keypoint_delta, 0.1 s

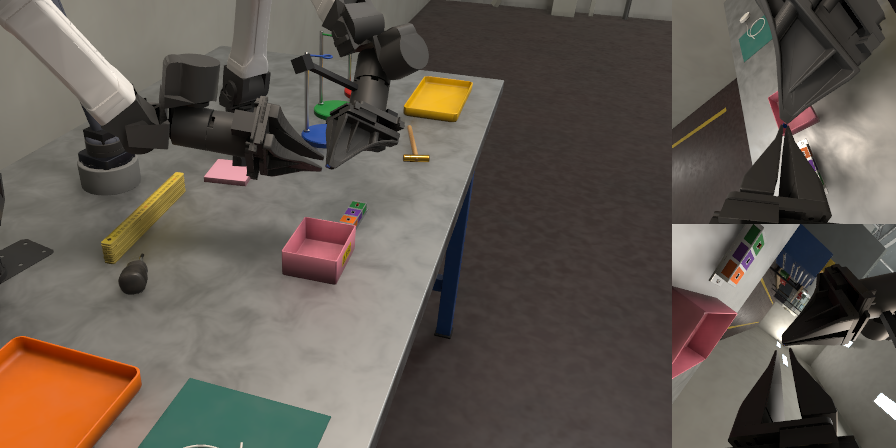R -21 410 856, 99 15 -7, 15 -65 74, 15. L 3 414 871, -15 66 -74, -53 58 62, 4. Camera 1340, 1 51 86, 100 -2 0

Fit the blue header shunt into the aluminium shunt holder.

R504502501 L500500500502497497497503503
